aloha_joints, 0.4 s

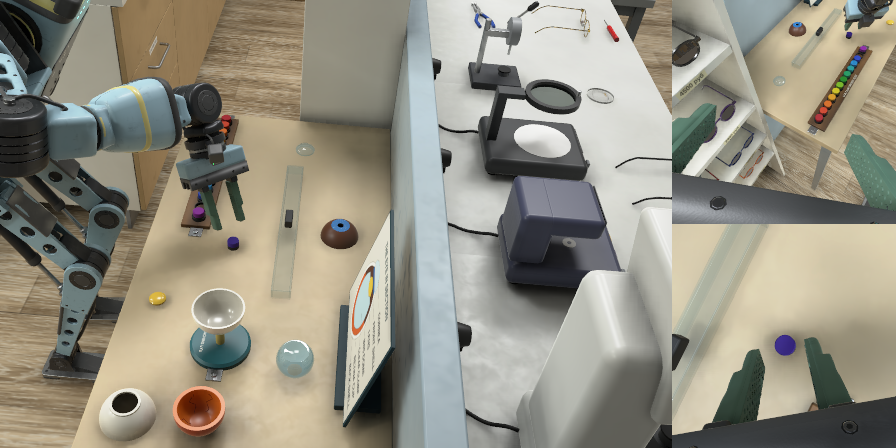R joints 143 67 -122 119 -115 85 108, 498 -423 919, 29 -40 -87, -81 -59 0, 36. L joints 107 46 -26 130 -85 89 7, 411 140 1201, 46 -67 -58, -89 -38 -27, 110. Torso joints 383. Base. Camera 636 -1373 1781, 4 74 -67, 100 1 7
[1.863, 0.804, -0.453, 2.275, -1.479, 1.549, 0.130, 1.00, 2.500, 1.161, -2.129, 2.070, -2.007, 1.487, 1.877, 0.32, 0.383, 0.000, 0.000, 0.000]

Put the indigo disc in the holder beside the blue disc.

[1.863, 0.804, -0.452, 2.276, -1.478, 1.549, 0.131, 1.00, 2.435, 1.158, -2.140, 2.022, -2.050, 1.420, 1.872, 0.32, 0.383, 0.000, 0.000, 0.000]
